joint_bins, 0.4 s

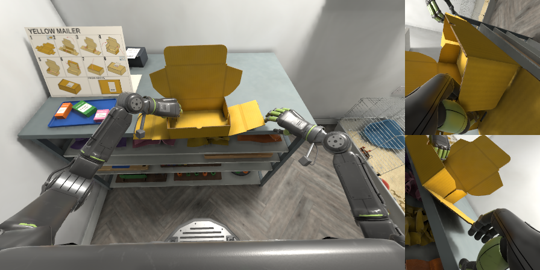R joints -1 39 5 103 86 -43 -65, 503 -297 37, 59 19 -79, 52 66 55, 42, tips 15 18 124, 21 75 125, 4 75 125, -12 76 122, -28 78 109. L joints 37 26 -32 89 60 -63 -74, 580 116 23, 58 0 -82, 0 100 -1, 0, tips 12 -43 123, 16 -55 126, 4 -52 126, -12 -49 121, -27 -49 109. Torso joints 375. Base. Head -1 54. Camera 91 -3 535, 59 -1 -81, -2 -100 0

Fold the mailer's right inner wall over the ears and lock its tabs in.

141 128 113 136 118 125 134 113 128 128 128 128 129 128 128 128 128 128 128 128 128 128 128 128 128 128 128 128 128 128 1 128 128 128 128 128 128 128 128 128 128 128 128 128 128 128 128 128 128 128 128 128
